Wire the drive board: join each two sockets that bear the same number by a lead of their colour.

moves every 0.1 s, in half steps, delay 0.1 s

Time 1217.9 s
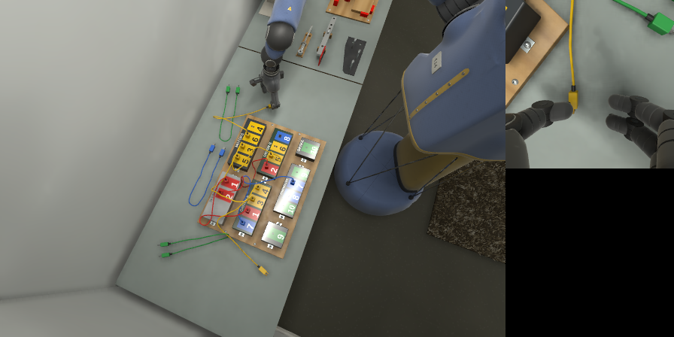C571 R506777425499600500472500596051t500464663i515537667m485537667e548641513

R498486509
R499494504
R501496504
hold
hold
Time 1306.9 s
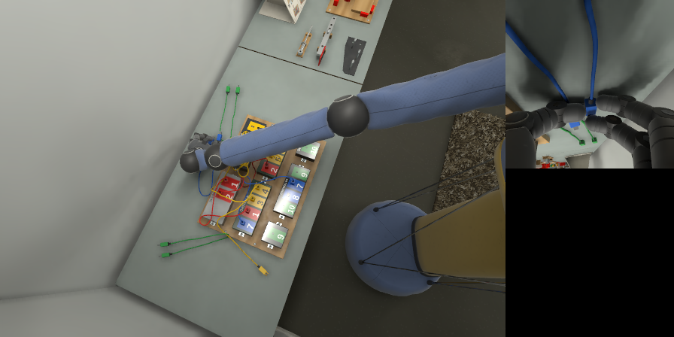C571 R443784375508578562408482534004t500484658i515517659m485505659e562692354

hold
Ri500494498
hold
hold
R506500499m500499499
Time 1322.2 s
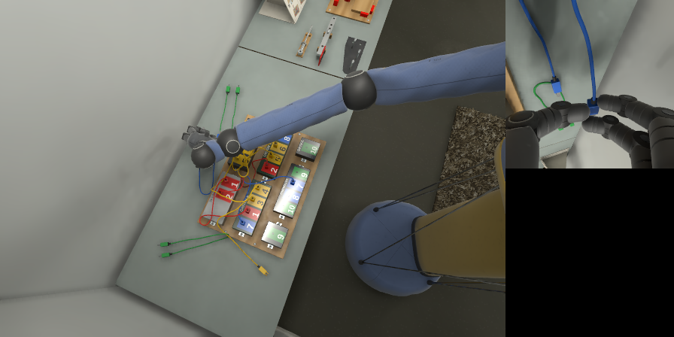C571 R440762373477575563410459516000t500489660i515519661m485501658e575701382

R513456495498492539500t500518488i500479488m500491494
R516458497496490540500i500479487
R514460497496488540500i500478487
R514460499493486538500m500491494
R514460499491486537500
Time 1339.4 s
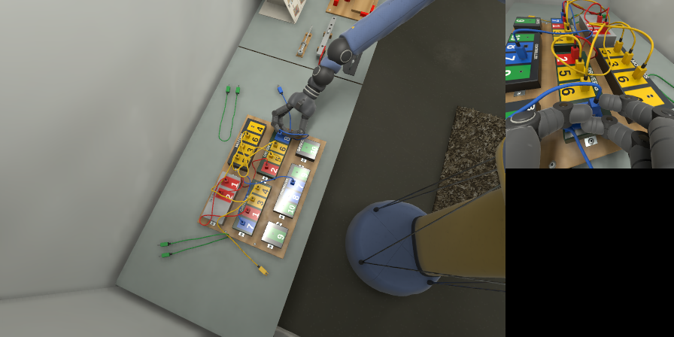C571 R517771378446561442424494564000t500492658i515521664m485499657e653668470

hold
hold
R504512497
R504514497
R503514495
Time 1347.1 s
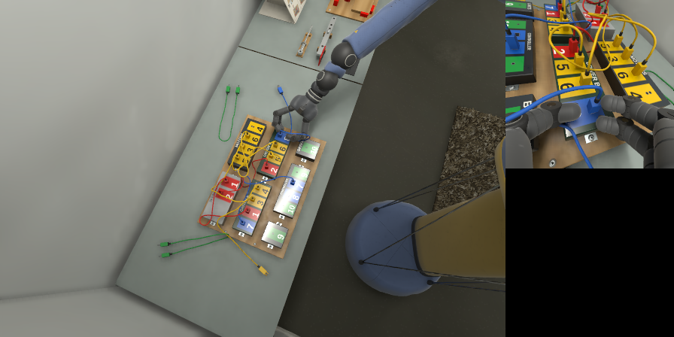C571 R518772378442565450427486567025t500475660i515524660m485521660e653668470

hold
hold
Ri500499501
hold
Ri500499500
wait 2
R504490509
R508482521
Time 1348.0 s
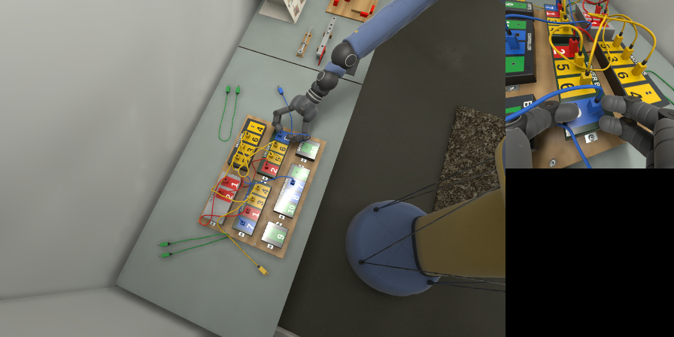C571 R518772378442565450427486567027t500474659i515524660m485524660e653668470

R512472530
R515464532
R515458532
R515458532
R513458532
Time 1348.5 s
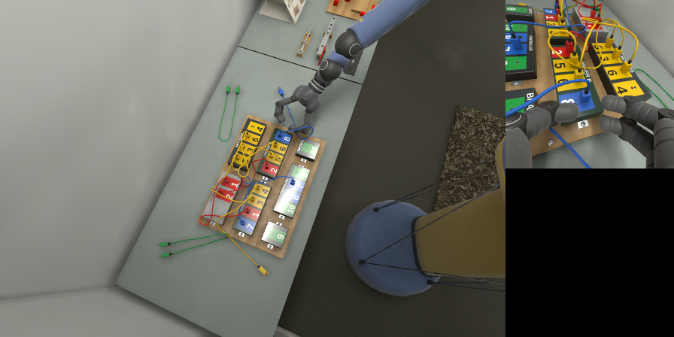C571 R520766385442565451427486567027t500474659i515524660m485524660e657660474

R513456534
R512458530
R511464524
R507480513
R505492503
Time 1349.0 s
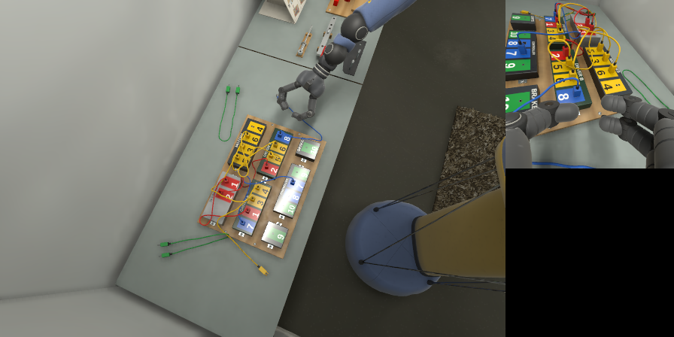C571 R523756394442565451427486567027t500474659i515524660m485524660e661650478

hold
R502496498
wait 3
R502496500
hold
hold
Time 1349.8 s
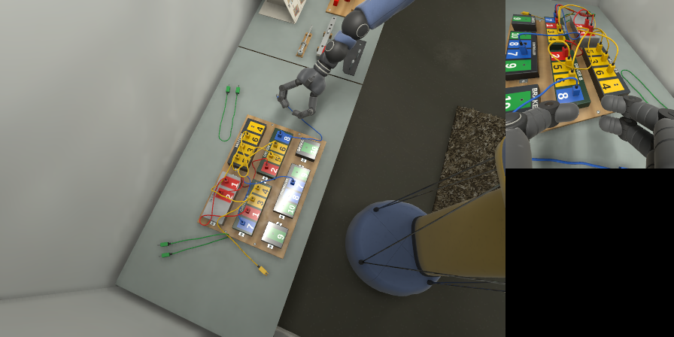C571 R523755394442565450427486567027t500474659i515524660m485524660e662649479

hold
R502482498
R502464498
R502444498
R504432497
R503420495
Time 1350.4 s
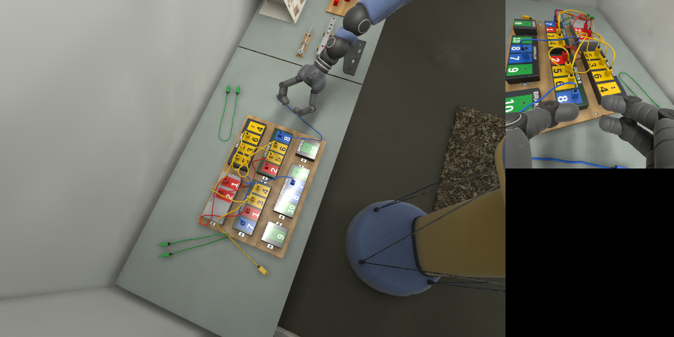C571 R523749395442565451427486567027t500474659i515524660m485524660e663645480

R502414498
R502420498
R502434498
R501462496
R502484498
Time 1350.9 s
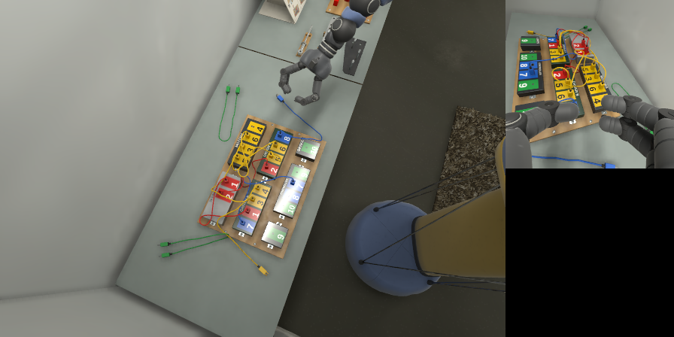C571 R524730394442565451427486567027t500474659i515524660m485524660e666635482

hold
hold
hold
hold
B502502499
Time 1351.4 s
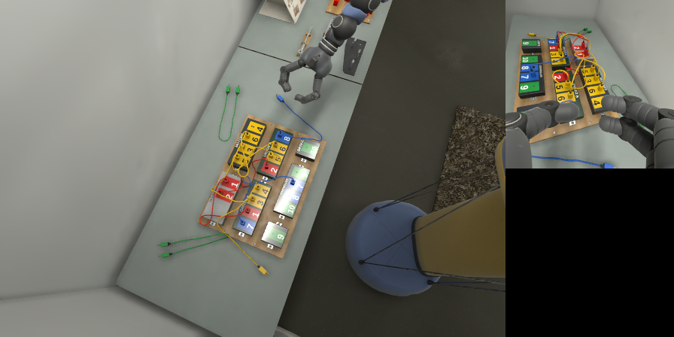C571 R523728394442565450427486567027t500474659i515524660m485524660e666634482

B507507495
B514514489
B522521483
B529528478
B536535473
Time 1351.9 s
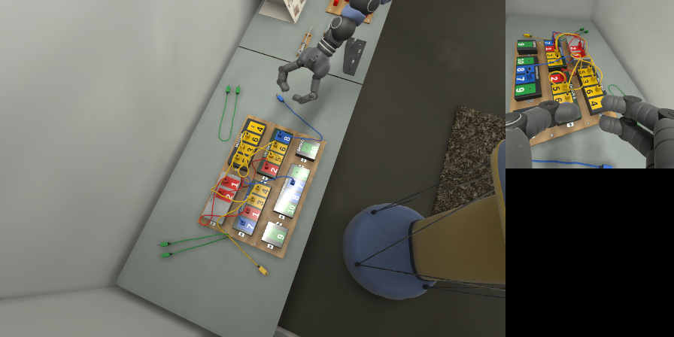C571 R521728394440565452429486569027t500474659i515524660m485524660e665634478

B542540469
B547544465
B549546463
B551548462
B551548462
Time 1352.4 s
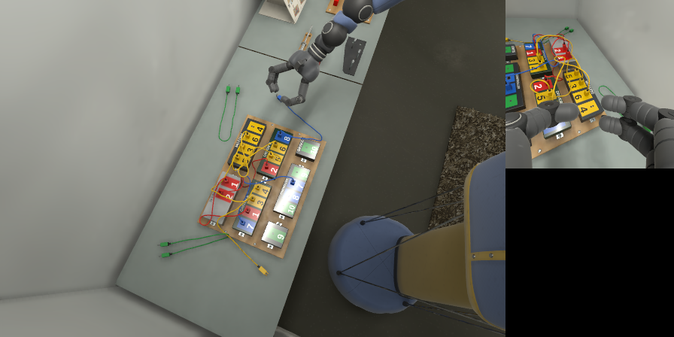C571 R510728394435565460438486577027t500474659i515524660m485524660e665634460

B551548462
B548546464
B545543467
B541539470
B535533474
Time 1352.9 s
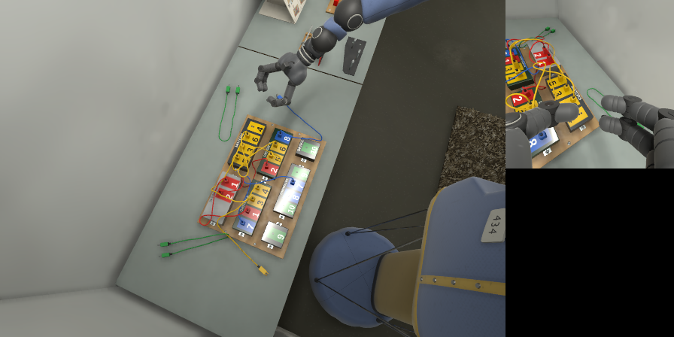C571 R499728395431565469449486585027t500474659i515524660m485524660e661634440

B528527479
B520520484
B513512490
hold
hold
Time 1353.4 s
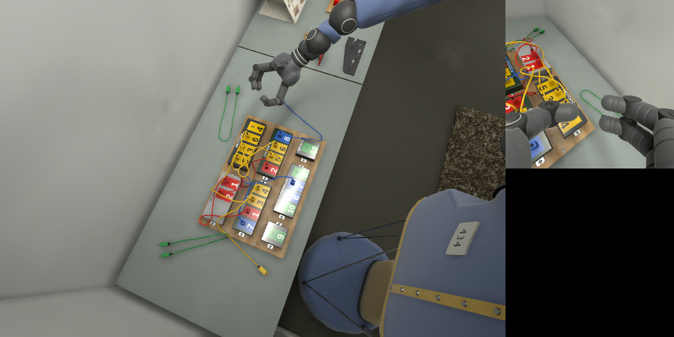C571 R494728396429565473454486588027t500474659i515524660m485524660e659633430

hold
hold
hold
hold
hold
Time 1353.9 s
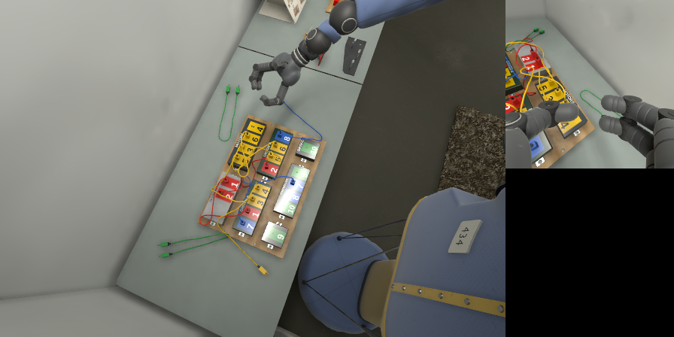C571 R494728396429565473454486588027t500474659i515524660m485524660e658634430

hold
hold
hold
hold
hold
R502498498502500500500
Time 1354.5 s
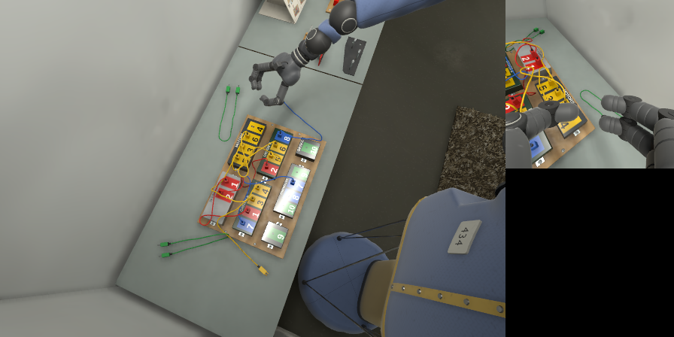C571 R495728396429565473454486588027t500474659i515524660m485524660e658634430

R502498498504498501500
R502498500506496501500
R504500499510494500500
R504502501513494502500
R504502501515492501500e498490502
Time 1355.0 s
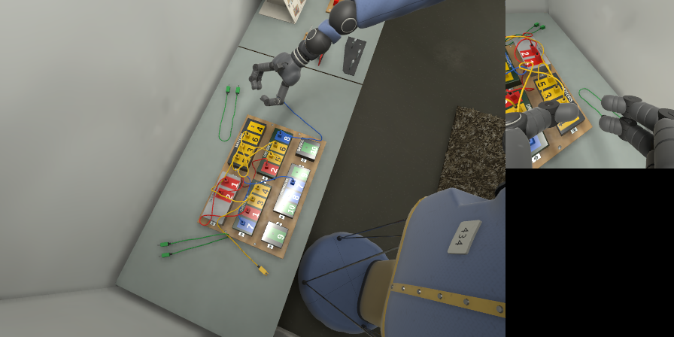C571 R495729397429566474451481585027t500474659i515524660m485524660e658634430

R505502503518492500500
R505502505521490502500
R507506505523488501500
R509504506525486501500e498488502
R509504506527486501500e496486503
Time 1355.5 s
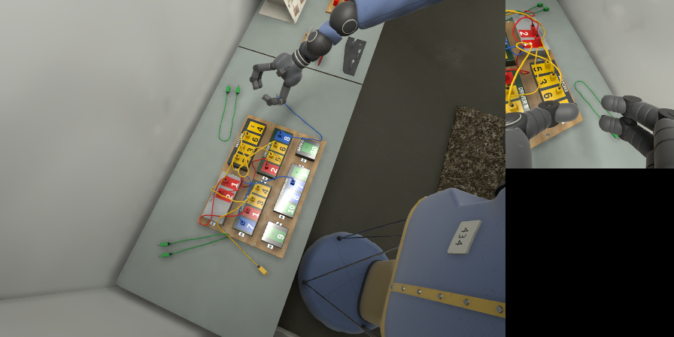C571 R496731399430569480444466576027t500474659i515524660m485524660e658632430

R510504508529486500500e496486503
R512506510531484500500e498492500
R513506514533482499500e500486502
R515506513534482497500e498486502
R515504515534482497500e500486502
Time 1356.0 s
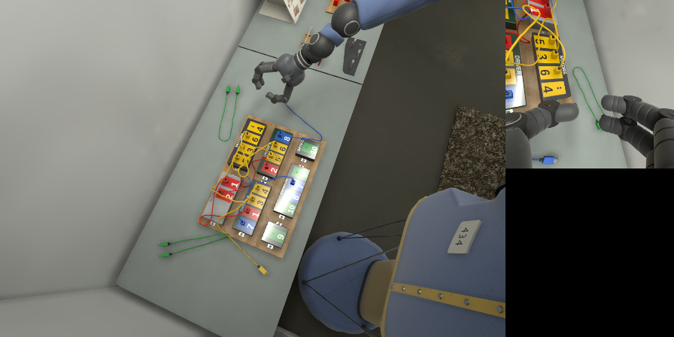C571 R499733402432572488435447555027t500474659i515524660m485524660e657629431

R517504515536480497500e500490500
R519504514536480497500e502488500
R519504514536478495500e500490500
R520504516535478493500e502488502
R522504518537478492500e504488501
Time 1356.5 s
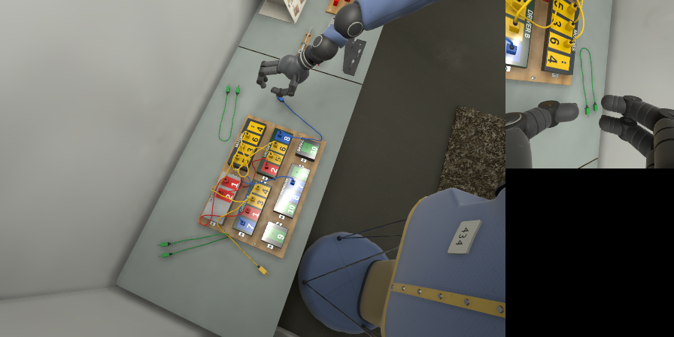C571 R503735407435576499426437522027t500474659i515524660m485524660e658625431

R522502518535480493500e504490499
R522502518535480493500e506492499
R524502518535478491500e504490499
R524500518533478491500e506488499
R524498518533480489500e506490499
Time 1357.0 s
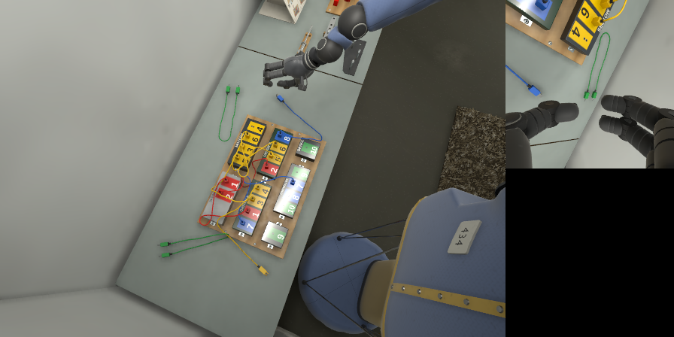C571 R509737413439578511421440487027t500474659i515524660m485524660e658623431

R524500516531480490500e506492499
R523500514531480490500
R521500514529482490500
R521498514526484489500
R521498512524484489500
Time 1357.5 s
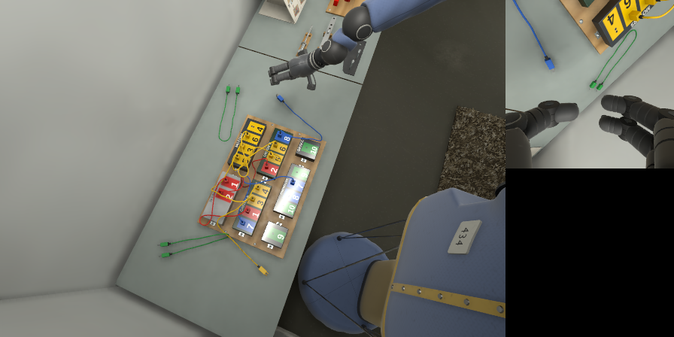C571 R515737419442578522422454458027t500474659i515524660m485524660e660621431

R520498510522486489500
R520498510520486490500
R516496509519488492500
R514496507517490492500
R513496505515490493500e500494502
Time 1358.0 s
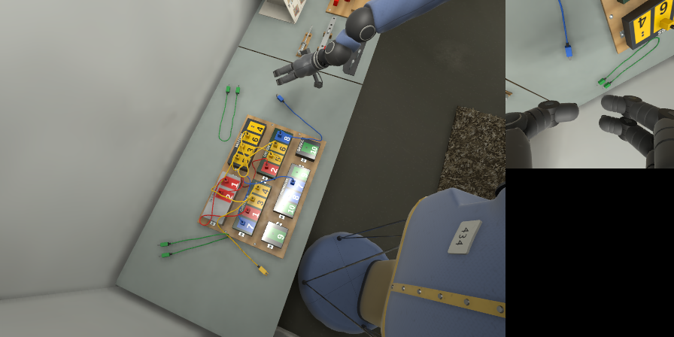C571 R519737422445578529425470441027t500474659i515524660m485524660e662620430

R511496504511492494500e500492500
R511496504511492494500
R511498502509494494500
R508498500505496497500
hold
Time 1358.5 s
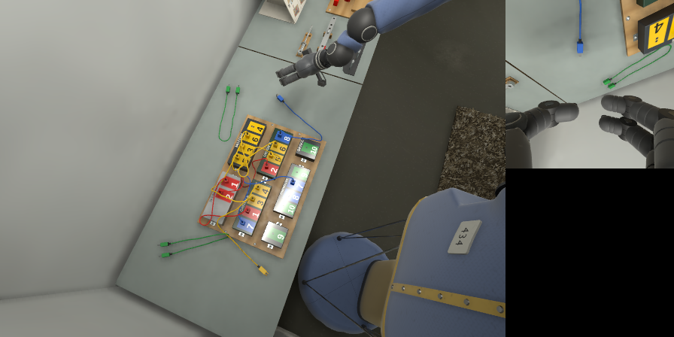C571 R522737424447578533428479434027t500474659i515524660m485524660e662619430

R501496496502500500500
hold
hold
hold
R502522498
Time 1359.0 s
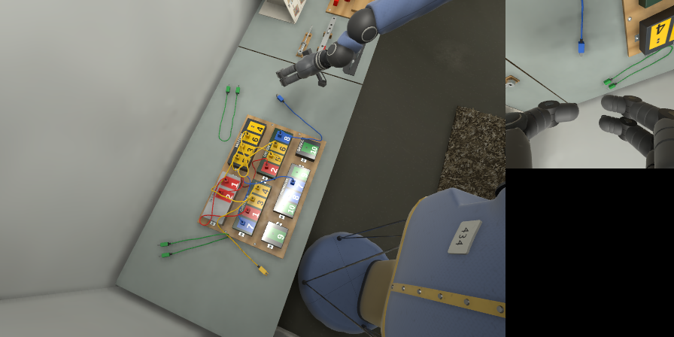C571 R522737424447578533428480434027t500474659i515524660m485524660e662619430

R502548498
R502558498
R500550500
R500538498
R502528498
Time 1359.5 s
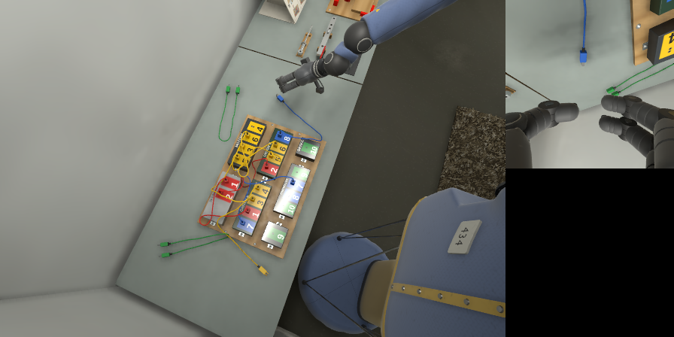C571 R522749424447578533428480434027t500474659i515524660m485524660e658622431

R503514495
R503502495500498500500
R502496498
hold
hold
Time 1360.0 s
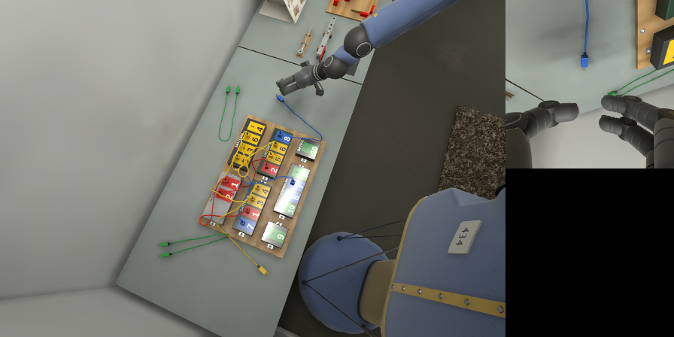C571 R522752424447578533429480433027t500474659i515524660m485524660e657623432

hold
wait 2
Re498500500
hold
Re506508499
Re509514496
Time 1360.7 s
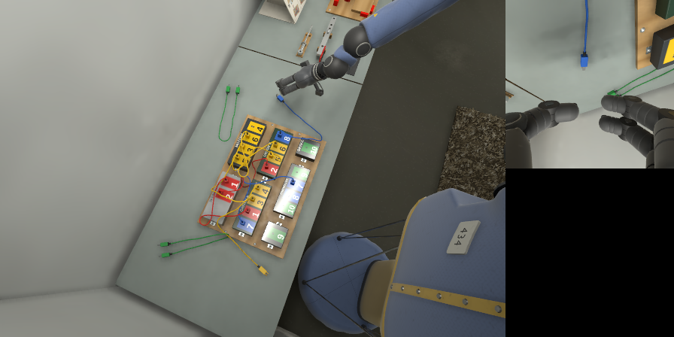C571 R522752424447578533429479433027t500474659i515524660m485524660e656623432

R501496496e512518498
Re514514497
R500494498e512518498
Re511518496
Re513524495
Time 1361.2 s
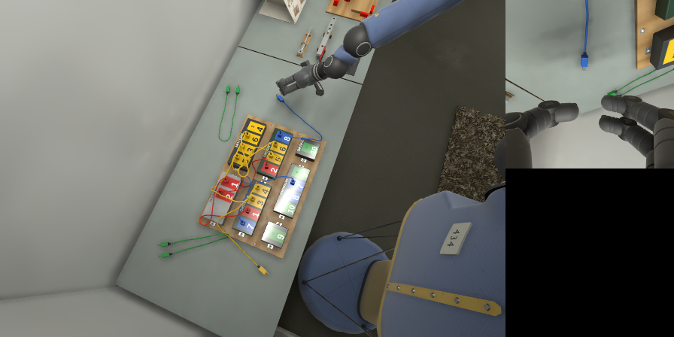C571 R522752424447578533429479433027t500474659i515524660m485524660e659627431

Re515526495
Re517528494
Re517530494
Re517532494
Re517534494
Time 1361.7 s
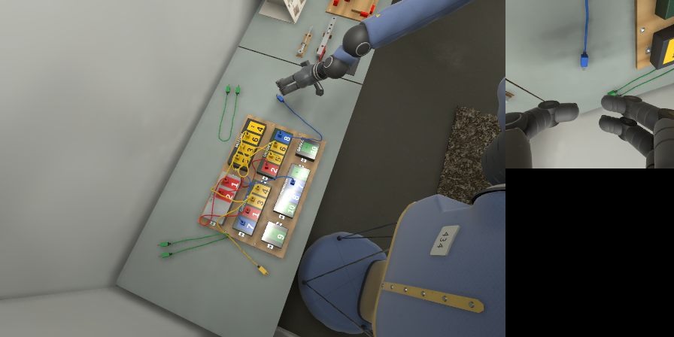C571 R522752424447578533429479433027t500474659i515524660m485524660e663634430

Re515534495
R502496498e515534495
Re515536495
Re515538495
Re513538495
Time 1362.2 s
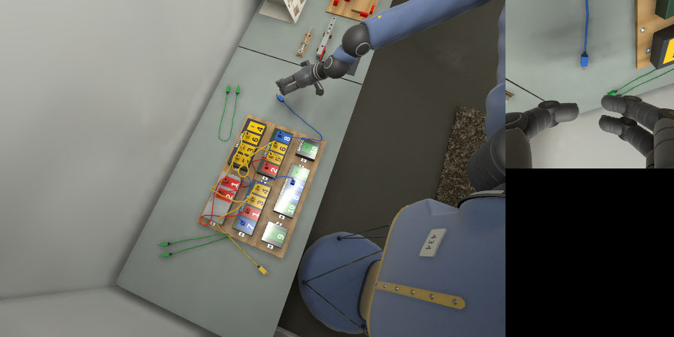C571 R522752424447578533429479433027t500474659i515524660m485524660e666643429

Re513538495
Re511538496
Re511538496
Re511540496
Re511542496
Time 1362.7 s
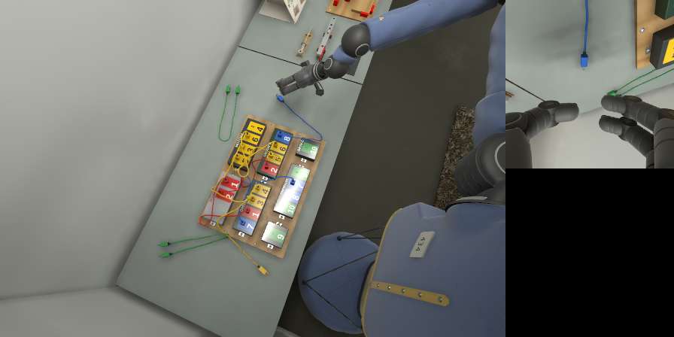C571 R522752424447578533429479433027t500474659i515524660m485524660e669652428

R502496498e509542496
Re509542496
R501498496e507544496
Re507546496
Re505546497
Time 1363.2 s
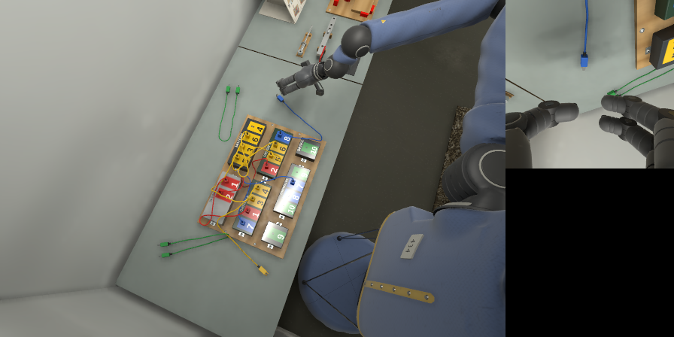C571 R522752424447578533429479433027t500474659i515524660m485524660e671663428

Re505544497
Re506544499
Re504544499
Re504538499
R501498496e504534499
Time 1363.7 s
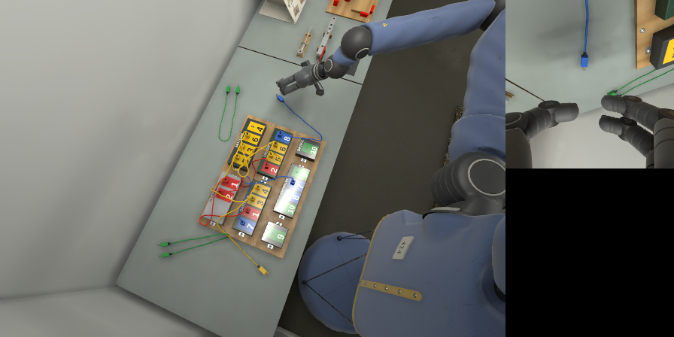C571 R522752424447578533429479433027t500474659i515524660m485524660e671675427

Re504530499
Re504528499
Re504524499
Re504522499
hold
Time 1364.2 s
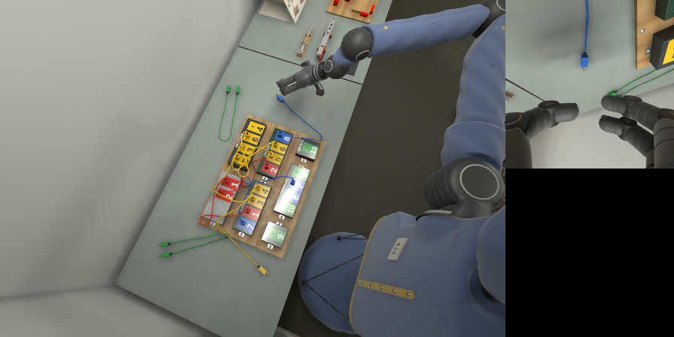C571 R522752424447578533429479433027t500474659i515524660m485524660e671683428

Re504516499
hold
R502500498e504516499
Re507508496
hold
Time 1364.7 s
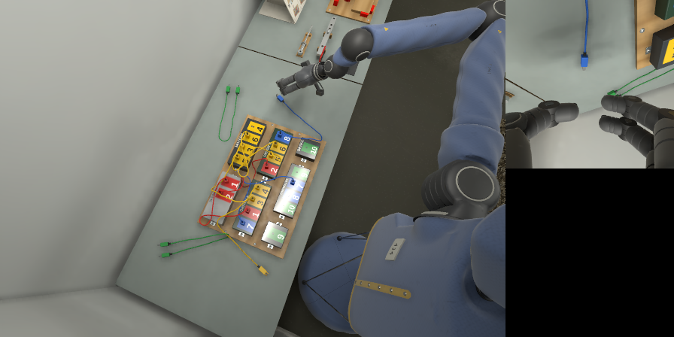C571 R522752424447578533428480433027t500474659i515524660m485524660e671686428

hold
hold
hold
R495526497t500501500i500499500m500499500
R491558496t500503499i500498499m500497499
R487580497t500502499i500499499m500498499
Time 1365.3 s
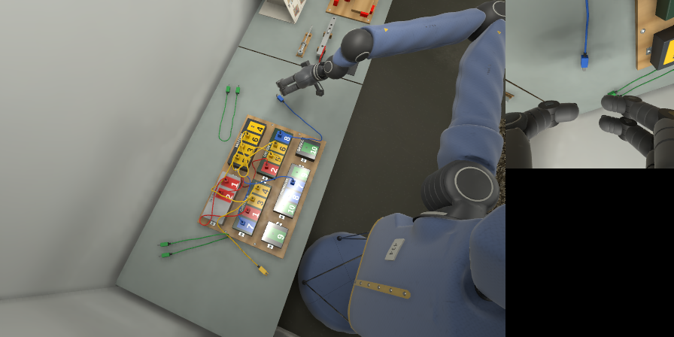C571 R522754424447578533428479433027t500474659i515524660m485524660e670687428

R487584495t500504498i500497499m500496498
R489576494t500500501i500500501m500501501
R493562495m500501501
R495546497
R495532495500498502500
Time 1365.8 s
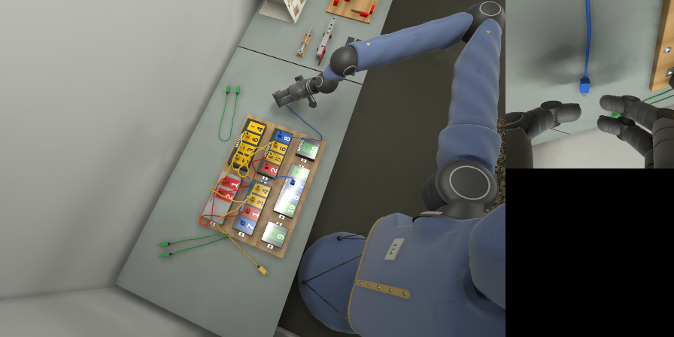C571 R518774424447578533428480433022t500477658i515522660m485522660e667689429

R497516495
R499504496
hold
hold
R500508500500502500500
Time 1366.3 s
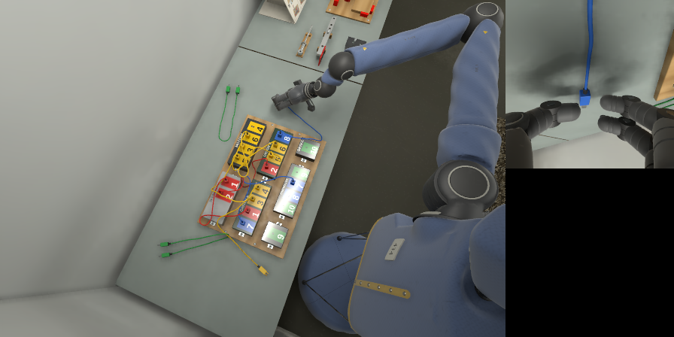C571 R518779424446578533429479433023t500476659i515523660m485522660e666690429

R496516501
R496518501500502498500
R496512503
R498508500
R500506498
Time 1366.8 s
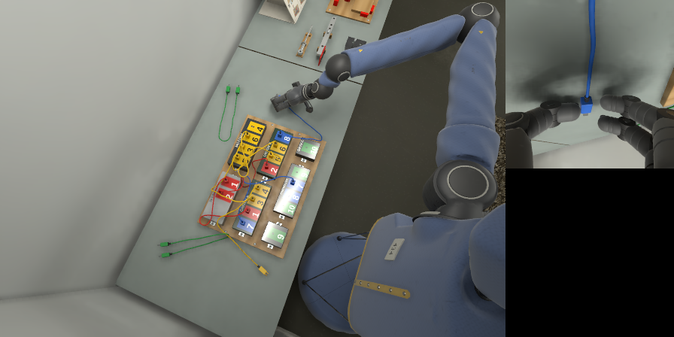C571 R517784425448579533428480434023t500476659i515523660m485522660e664690430

R502504498
R502504498
hold
hold
R502498498t500504500i500496501m500496500
R502496498t500505500m500495500
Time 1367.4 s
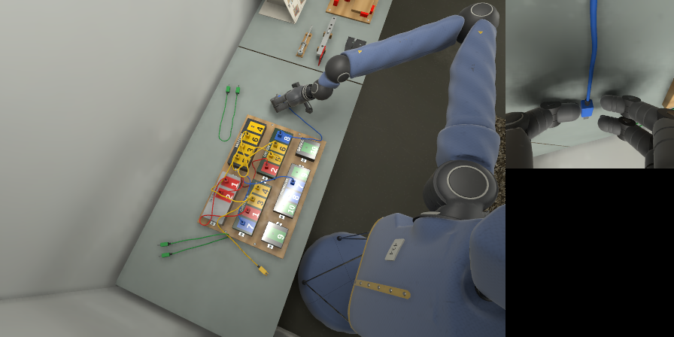C571 R517785425447578533428480434023t500477659i515523660m485522660e664690430

Ri500495500m500495500
Rt500504500i500494500m500495500
Rt500503500i500494500m500495500
Rt500503500m500495500
Rt500503500i500495500m500495500
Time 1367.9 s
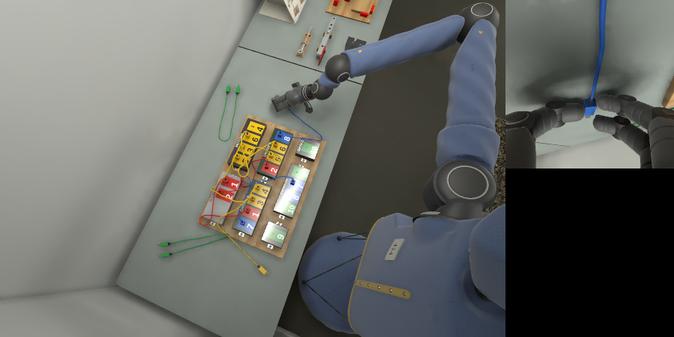C571 R517784425447578533428480434011t500483659i515517660m485515660e664690430

Rt500504500i500494500m500495500
Rt500504500m500495500
R502500498t500500499i500498499m500499500
Rt500503497i500496498m500499499
Rt500505495i500494496m500497497
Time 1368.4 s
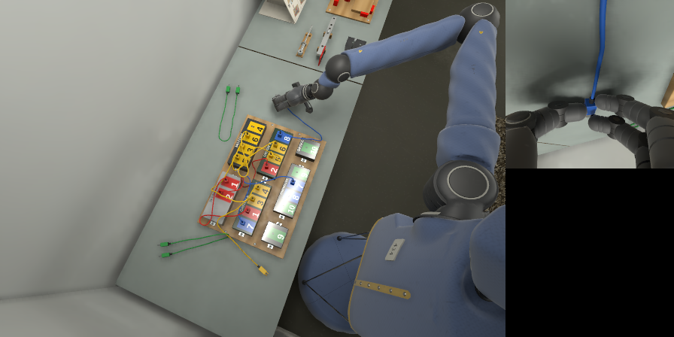C571 R517784425447578533428479434005t500485660i515516661m485509660e664690430

Rt500507495i500493496m500496497
hold
R502498498t500511494i500488495m500494497
R501494496t500516490i500483492m500491495
R501490496t500517490i500482491m500491495
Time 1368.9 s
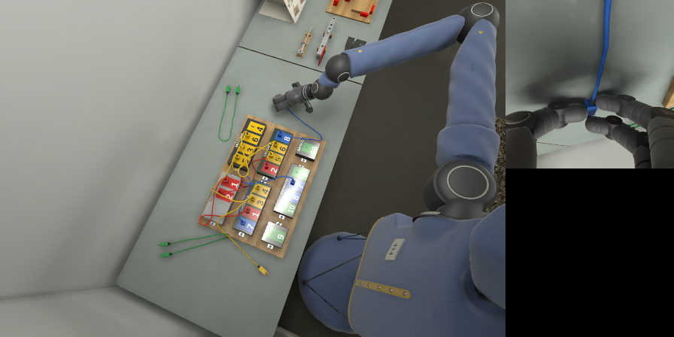C571 R517784425448579533428480434002t500486658i515517661m485504656e664690430

R502488498i500480490
R502484498t500512493i500482491m500497499
R502482498t500509495i500484492m500499501
R499476496t500507496i500486493m500501501
R500472498
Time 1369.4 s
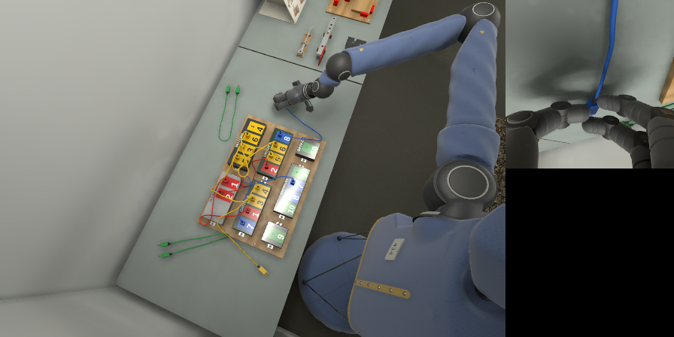C571 R517781425448578533428480434000t500489658i515519663m485501656e664690430

R500464498i500486493
R500460498
R501464496
hold
hold
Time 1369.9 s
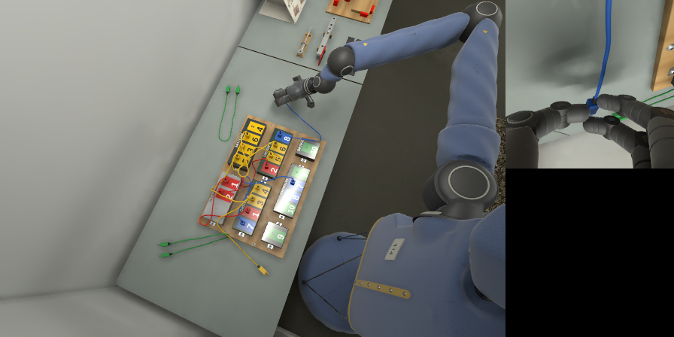C571 R517773425447578533428480434000t500488658i515518663m485502656e665689430

hold
R502496498
R502492498
R503468495500496500500
R505440493500492500500
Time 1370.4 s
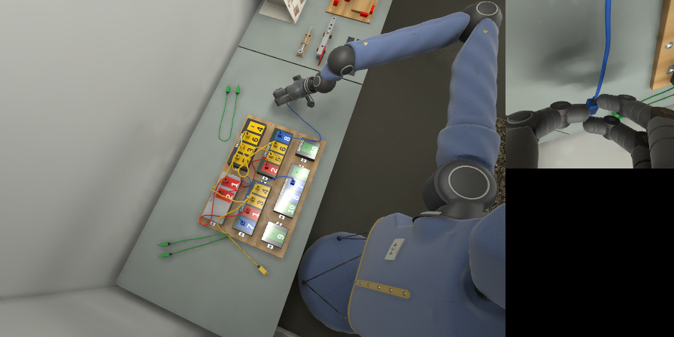C571 R517773425447578533428480434000t500488658i515518663m485502656e665689430

R508414490502486500500
R510400490502478500500
R511392492500470500500t500509494i500484492m500498499
R512394489500466500500t500511493i500483491m500496498
R511398485500464500500t500513492i500481490m500495498
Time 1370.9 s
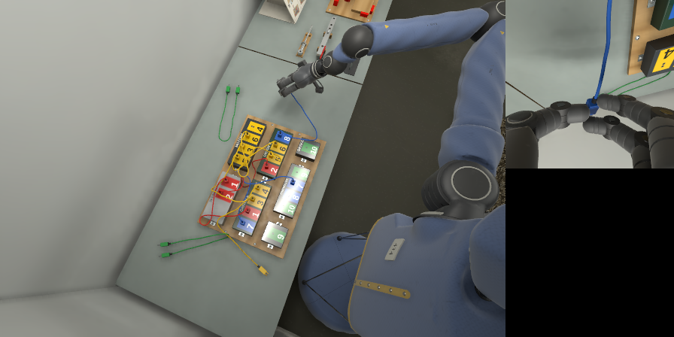C571 R519750423442578523442480421000t500489658i515518663m485502656e673686427

R510400480500462500500t500515491i500480489m500494497
R511404473500460500500t500516489i500478487m500493496e523502491
R512410467500460500500t500517489i500477487m500493496
R510414461500460500500i500476487
R512420459500460498500m500493496
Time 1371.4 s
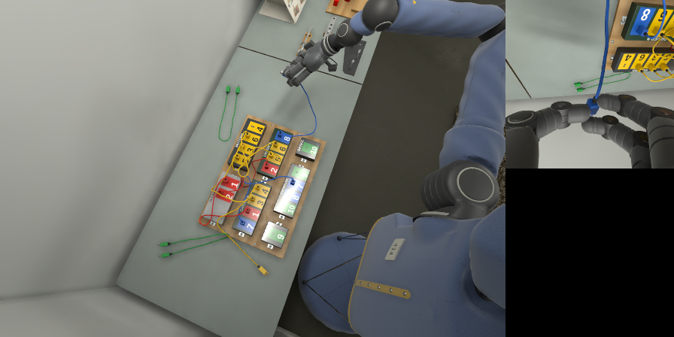C571 R522726416437578503471481406000t500490658i515519664m485500656e679685424

R509430455500460498500
R510432451500460500500
R510438447498460500500
R511442443498460498500
R508446441500460498500
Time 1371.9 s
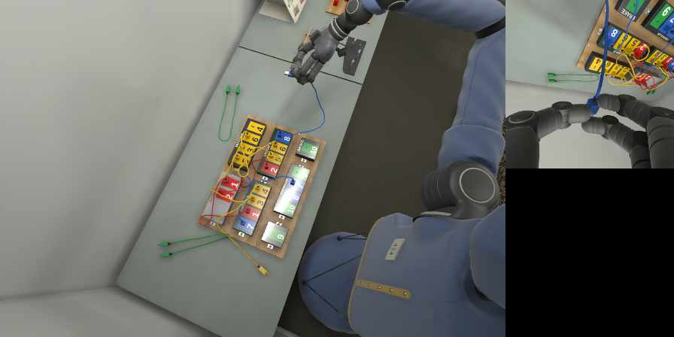C571 R525709404440578482505480402000t500490657i515519664m485500656e676684425

R506452442499462496500
R503466456499472496500
R501482475
R502492489500494498500
R502494491500496498500t500513492i500479488m500495497
